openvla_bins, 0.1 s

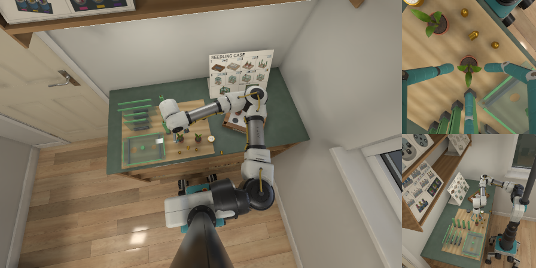R -133 2 962, 0 36 93, -92 37 -14, 60, tips 0 -36 199, 31 18 199, -31 18 199. Base. Camera 1031, 0 -36 -93

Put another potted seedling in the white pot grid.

128 130 134 128 128 128 88 128 128 128 128 128 128 128 128 128 128 128 128
